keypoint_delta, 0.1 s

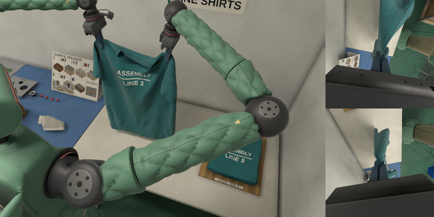R 21 598 892, -13 99 5, -34 0 -94, 3. L -289 597 1005, 13 99 -5, -34 0 -94, 3. Base. Camera 2059, 0 72 70, 100 0 0

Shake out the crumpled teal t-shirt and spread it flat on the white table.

R499500500498499496501499505 L499500500502500505499500496 B500500500
